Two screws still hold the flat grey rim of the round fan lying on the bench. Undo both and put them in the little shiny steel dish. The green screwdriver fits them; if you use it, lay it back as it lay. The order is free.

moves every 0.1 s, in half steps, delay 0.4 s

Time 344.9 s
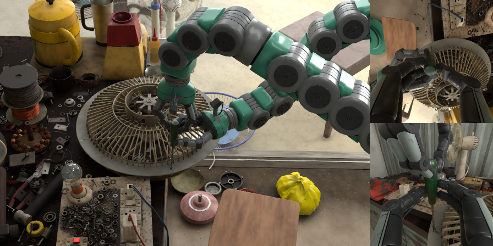C542 R499751504413497451451497587018t500482645i512517646m488517646e595701549 L498740503496600501401496514017t500517646i512482647m488483647e558672476

Lt500477490i500517494m500514494
Rt500516493i500488497 Li500517494
Li500518493
hold
hold
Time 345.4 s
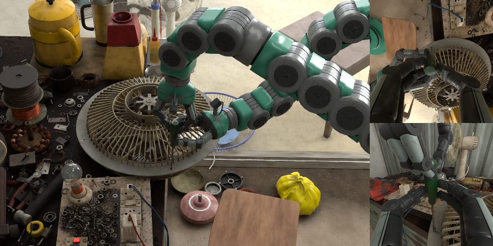C542 R499751503413497451451497587018t500482645i512517646m488517646e595701549 L498740503496600501401496514014t500515645i512483647m488485646e558672476

L502502500
Rt500512495i500491497m500492498 L502504500
Rt500504498i500497499m500497499
Rt500499500i500501500m500501500 L500502500t500477489i500520492m500516493
Rt500499500i500502500 Lt500475487i500522491m500518492
Rt500499500i500502500m500502500 Lt500473485i500524490m500520491
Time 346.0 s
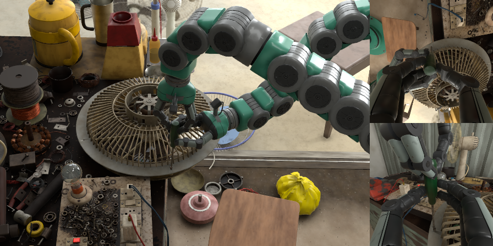C542 R500751503413497451451497587018t500482645i512517647m488517646e595702549 L498740503496600501401496514013t500515645i512483647m488485646e558672476

Rt500499500i500503500m500503500 Lm500519491
Rt500497500i500504500m500504500
Rt500497499m500503500
Rm500501500
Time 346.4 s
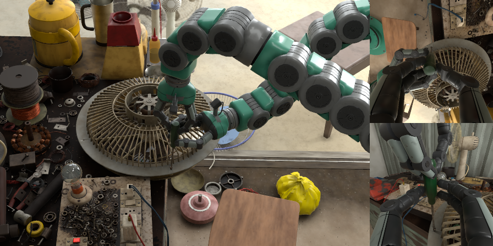C542 R500751503413497451451497587022t500479646i512519647m488519646e595702549 L498740503496600501401496514013t500514645i512483647m488486646e558672476

Rt500499500i500502500m500501500
hold
hold
L498502500502478498500
Rt500499500m500501500 L496502501502452498500
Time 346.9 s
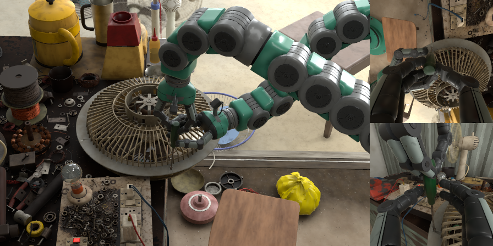C542 R499751503413497451451497587030t500476645i512524647m488522646e595702549 L498740503496600501401496514012t500514645i512483647m488487645e558672476

L496502499503420495500
L498502498505396495500
L497502496505382495500
L500502498506380497500
L500502498506380499500
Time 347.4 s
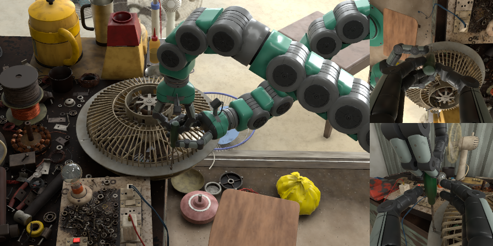C542 R499751503413497451451497587031t500475645i512524647m488523646e595702549 L498740503498600502401498484012t500514645i512483647m488487645e557672477

L501502496506382499500
L502502498506382499500t500474486i500525489m500517492
L504502497504380499500
L504502499504380499500
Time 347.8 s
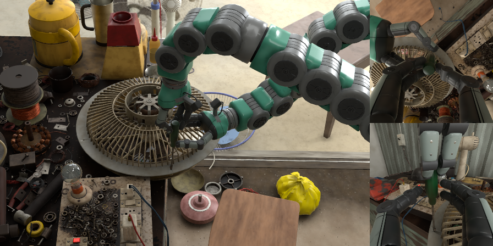C542 R499751503413497451451497587031t500475645i512524647m488523646e595702549 L497740502498600504446503416011t500514645i512483647m488487645e558668478

L504502499504380499500
L504502499506382499500
R500498500 L504502499504382499500
L502502502504382499500
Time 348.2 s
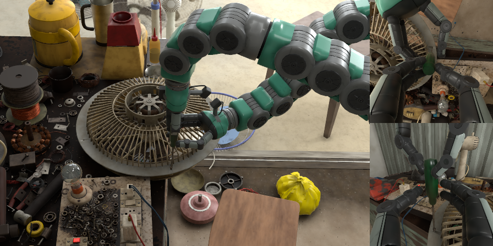C542 R499751503413497451451497587031t500475645i512524647m488523646e595702549 L498740502495600505536507407012t500514645i512483647m488487645e561664479

L502502502504380499500
L503502504504380499500
L501502504504380499500
L501502504504380497500
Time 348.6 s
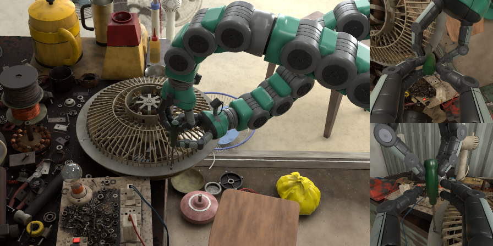C542 R499751503413497451451497587031t500475645i512524647m488523646e595701549 L499740502492600503589508455011t500514645i512483647m488487645e564662481

L500502502506380497500
L499502504506382499500
L497502505504382499500
L497502505504382497500
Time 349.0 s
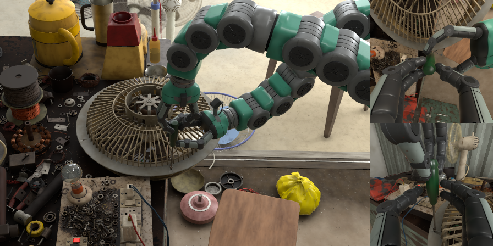C542 R499751503413497451451497587031t500475645i512524647m488523646e595701549 L499740502492600500592507537011t500514645i512483647m488487645e564662483

L496502503504380497500
L496502503504380497500
L494502503504380499500
L496502501504382499500
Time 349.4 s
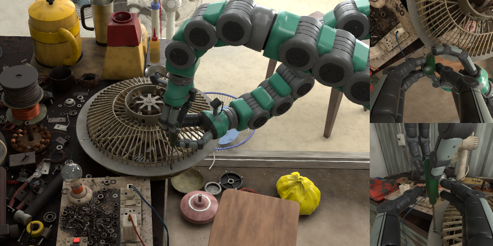C542 R499751503413497451451497587031t500475645i512524647m488523646e595701549 L499740503494600498534504594012t500514645i512483647m488487645e563665486

L494502501504386499500
L496502499504406497500e487528508
L498502498504430499500e490506492
L498502500502462500500e494496489
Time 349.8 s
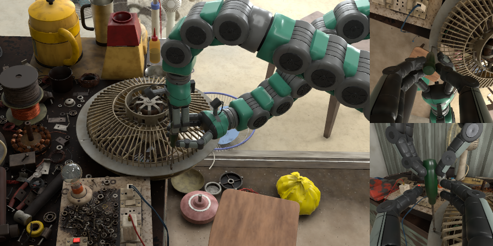C542 R499751503413497451451497587031t500475645i512524647m488523646e595701549 L498740504497600498452500588012t500514645i512483647m488487645e561670490

R500500500
hold
Lt500475487i500526488
R500500500
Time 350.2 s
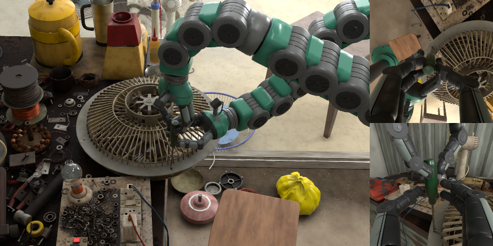C542 R499751503413497451451497587031t500475645i512524647m488523646e595701549 L498740504499600499415500553011t500514645i512483647m488487645e560673490

hold
Rt500505500i500495500m500496500
hold
Rt500505500i500495500
Rt500505500i500494500m500496500
Rt500505500i500495500m500496500
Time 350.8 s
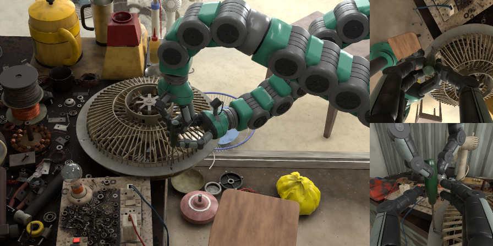C542 R500751503413497451451497587030t500476645i512523647m488523646e595701549 L498740503499600499415500552011t500514645i512483647m488487645e560673490

Rt500501500i500499500
Rt500503499i500497499m500499500
Rt500509496i500492497m500495498
Rt500515494i500487496m500490497
Rt500517493i500486495m500489496
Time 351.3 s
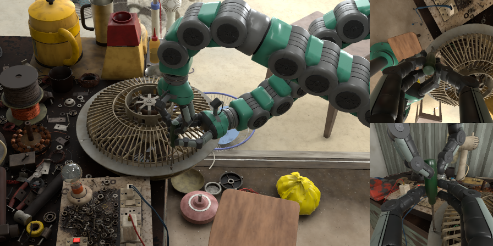C542 R499751503413497451451497587017t500483645i512517647m488517646e595701549 L498740503499600499415500552011t500514645i512483647m488487645e560673490

R500500500m500489496
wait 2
Ri500486495 Lt500487495i500514495m500509497
Lt500501500i500501500m500501500
Li500499500m500499500
Lt500501500i500499500m500498500
L498502500500500500500t500501500i500499500m500498500
Lt500502500i500498500m500497500
Lt500509500i500493499m500491500
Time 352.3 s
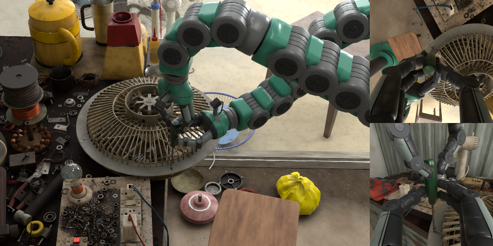C542 R499751503413497451451497587017t500483645i512517647m488517646e595701549 L498740503499600499415500552015t500516645i512482647m488486646e560673490

L500498500t500509500i500493499m500489501
Li500496500
Li500499500m500497501
L500498500500512502500i500501500
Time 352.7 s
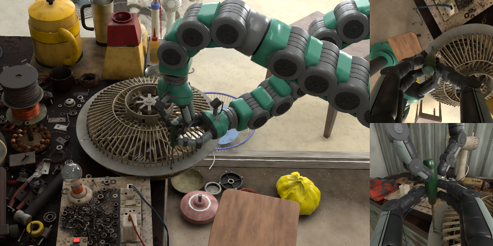C542 R499751503413497451451497587017t500483645i512517647m488517646e595701549 L498740504499600499415500552022t500519645i512478647m488482646e559673490

L502496498503534506500m500501500
L504494497503564506500
L504496497498592502500i500501500
L500500498496610501500
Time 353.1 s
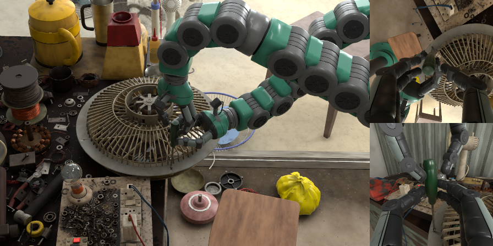C542 R499751503413497451451497587017t500483645i512517647m488517646e595701549 L498740504499600499416499555034t500526645i512474647m488475647e560672489

L502500500496616501500
L504500497496618501500
L504500499496618501500
L500500498496618501500
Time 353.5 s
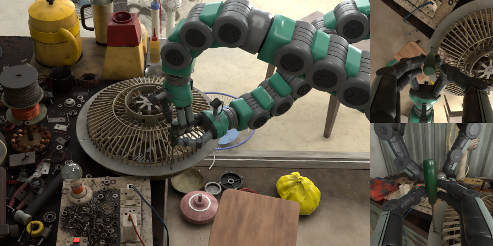C542 R499751503413497451451497587017t500483645i512517647m488517646e595701549 L498740503496600500471499596033t500526645i512475646m488475647e561667486

L500500500496618503500
L500500498496618503500
L500498498496618501500
L499500496494618501500
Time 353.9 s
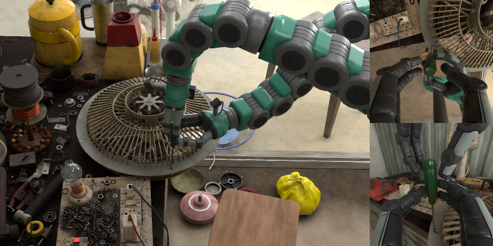C542 R499751503413497451451497587017t500483645i512517647m488517646e595701549 L499740503496600500543501590033t500526645i512476646m488475647e562665484

L500500498494620501500
L500500498496618501500
L500502498496618501500
L498500498496618501500
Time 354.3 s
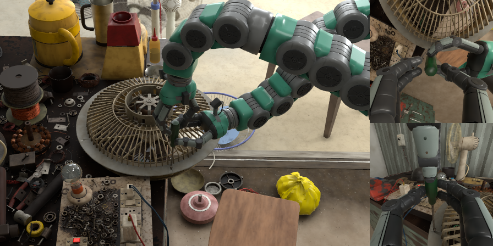C542 R499751503413497451451497587017t500483645i512517647m488517646e595701549 L499740503495600501596505528033t500526645i512476646m488475647e562664482

L498500498494618501500
L498500500494618501500
L498500500496618501500
L498500500496620501500
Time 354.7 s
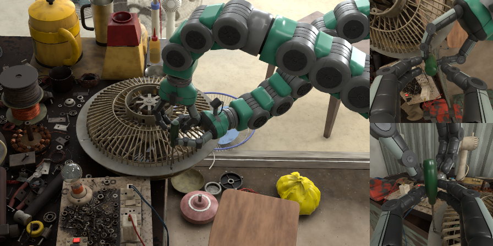C542 R499751503413497451451497587017t500483645i512517647m488517646e595701549 L499740502495600502585505447033t500526645i512476646m488475647e561665481

L498500498496618501500
L498500500496618501500
L498500500496618501500e488528480
L498500502496616503500e487536476
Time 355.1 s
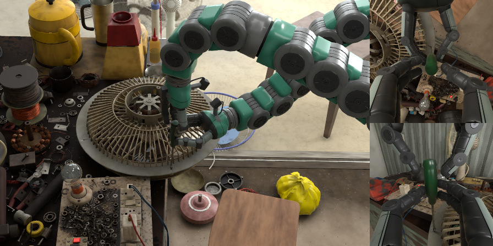C542 R499751503413497451451497587017t500483645i512517647m488517646e595701549 L498740502496600502517502401033t500526645i512476646m488475647e560667479

L500504500496610501500e488532480
L500502502496604501500e493518493
L500500502496602501500e498502502
L498498502496600503500e495512497
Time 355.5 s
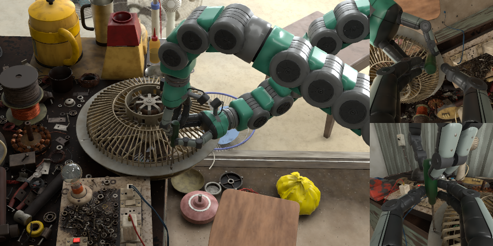C542 R499751503413497451451497587017t500483645i512517647m488517646e595701549 L498739502496600502438499422033t500526645i512476646m488475647e558672476

R500500500 L500498502496586501500e498508498
L500500500498568500500e503494504
L500502500498538500500e505486507
L500500500500514500500e503492504
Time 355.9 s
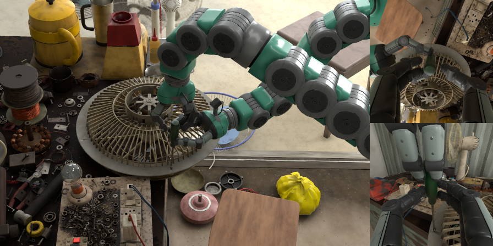C542 R499751503413497451451497587017t500483645i512517647m488517646e595701549 L498739503496600501400496491033t500526645i512476646m488475647e557675475

hold
L500500502500500500500
hold
hold
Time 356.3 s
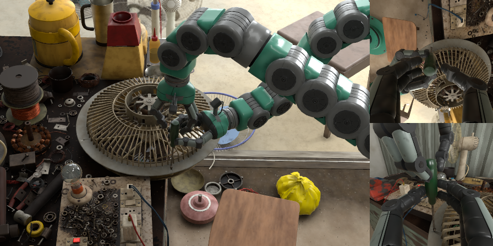C542 R499751503413497451451497587017t500483645i512517647m488517646e595701549 L498740503497600501401496515033t500526645i512476646m488475647e557674475

Lt500496500i500505500m500505500
hold
Lt500496500i500505500m500505500
Lt500496500i500505500m500505500
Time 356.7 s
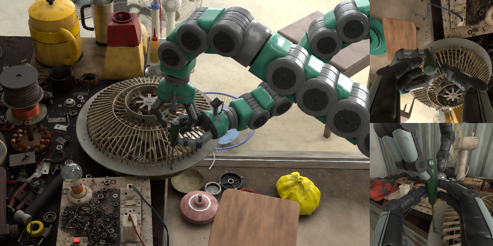C542 R499751503413497451451497587017t500483645i512517647m488517646e595701549 L498740503497600501401496515033t500526645i512476646m488475647e557673476

Lt500496500i500505500m500505500
Lt500496500i500502500m500505500
Lt500496500i500499500m500505500
Lt500496501m500505500
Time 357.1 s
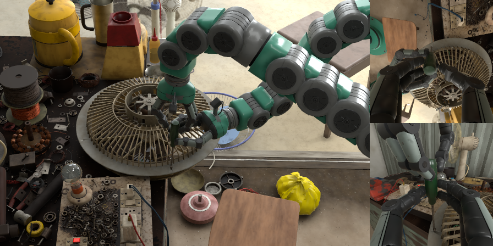C542 R499751503413497451451497587017t500483645i512517647m488517646e595701549 L498740503497600501401496515023t500521645i512481647m488481647e557673476

Lt500496501m500502500
Lt500493497i500509497m500507497
Lt500483491i500518493m500515493
Lt500474485i500524490m500522489
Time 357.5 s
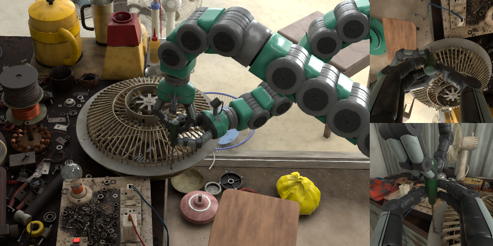C542 R499751503413497451451497587017t500483645i512517647m488517646e595701549 L498740503497600501401496515017t500517645i512481647m488485647e557673476

Lt500480489i500518493m500517492
Lt500483492i500515495m500514495
hold
hold
L500500500
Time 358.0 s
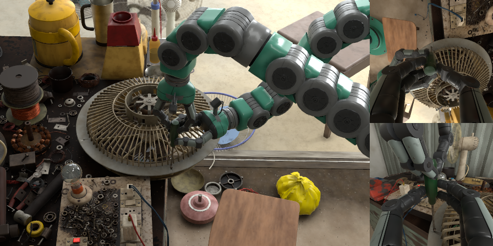C542 R499750503413497451451497587017t500483645i512517647m488517646e595701549 L498740503497600501401497515012t500514645i512483646m488487646e557674476

Rt500511496i500490496m500492497 L498502498
Rt500504499i500496499m500497499
Rt500499500i500501500m500501500 L500502500
Rt500499500i500501500m500501500 Lm500514494
Rt500498500i500502500m500502500 Lt500481490i500517494m500516493
Rt500498500i500502500m500502500 Lt500478488i500519492m500518491
Rt500495500i500506500m500505500 Lt500476486i500521491m500520490
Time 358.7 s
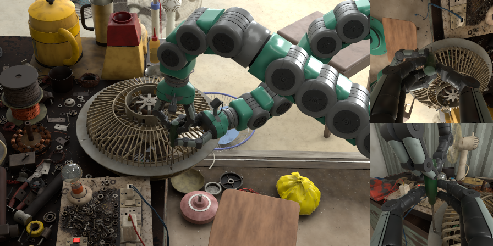C542 R499751503413497451451497587020t500481646i512518647m488518646e595701549 L498740503497600501401497515012t500515645i512484646m488487646e557674476

Ri500505499m500504500
Lm500519491
Ri500501500 Lt500476487
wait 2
L498502500502478500500
